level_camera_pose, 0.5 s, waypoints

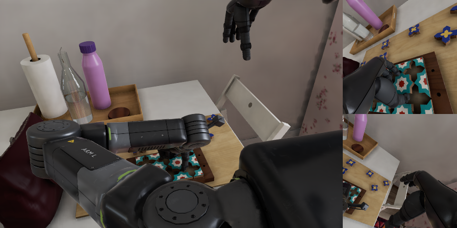R 139 212 570, 0 100 0, -15 0 99, 96, tips 15 -12 123, 21 106 124, 4 106 125, -13 107 122, -28 104 102. L -15 579 567, 0 100 0, 58 0 -82, 29, tips 15 -16 124, 15 -76 126, 7 -45 63, -10 -42 56, -22 -42 51. Base. Camera 621, -3 57 82, 100 6 0
R535553393500600500485500599096t500500500i500500500m500500500r500500500l500500500 L496645392500600500558500418029t500500500i500500500m500500500r500500500l500500500 B500500500

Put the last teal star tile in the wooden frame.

L496646392500600500557500418035t500505500i500495500
